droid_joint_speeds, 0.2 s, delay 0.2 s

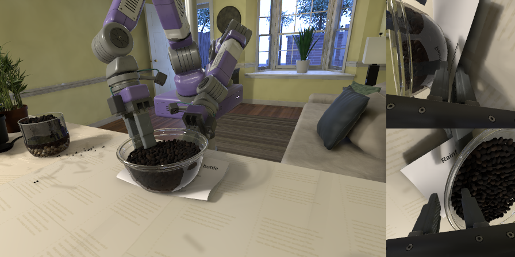R joints 55 13 -27 107 31 37 1, 177 -606 1000, 30 -8 -95, 92 -24 31, 36. L joints -55 90 23 62 19 -5 33, 244 -542 952, 7 -85 -53, -4 53 -85, 12. Torso joints 277. Camera 517 -946 1201, -49 80 -35, 86 50 -6

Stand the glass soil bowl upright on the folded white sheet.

[-0.08, -0.22, -0.09, -0.04, -0.24, 0.20, 0.20, 0.62, 0.23, -0.24, 0.14, 0.62, -0.09, -0.33, -0.03, 0.82, 0.000]
